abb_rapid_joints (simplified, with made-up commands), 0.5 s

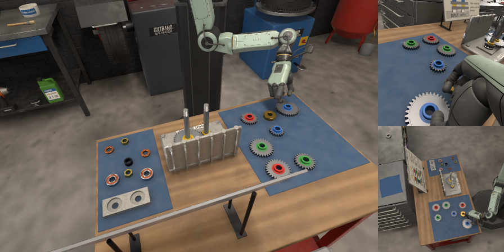R joints -88 5 94 -43 -97 121, 253 454 53, 20 36 -91, 86 -51 -1, 24, tips 22 26 129, 23 87 131, 8 52 90, -14 48 79. Torso joints 708. Base. Camera 1082 241 666, -68 -20 -70, -23 97 -6
MoveAbsJ [-88.3,5.5,93.8,-43.2,-96.9,120.7], v10, fine, tool0;
g_MoveTo 24.4;
Set_thumb [22.1,25.9,128.8];
Set_index [22.5,86.7,130.7];
Set_middle [8.1,52.3,89.6];
Set_ring [-13.5,48.3,79.4];
Set_torso [708.2];
Set_base [0.0,0.0,0.0];

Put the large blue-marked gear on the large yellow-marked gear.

MoveAbsJ [-88.0,6.0,92.0,-42.6,-94.9,120.8], v20, fine, tool0;
g_MoveTo 24.9;
Set_thumb [22.2,25.9,128.8];
Set_index [22.3,87.2,130.1];
Set_middle [8.1,52.3,89.1];
Set_ring [-13.5,48.1,79.5];
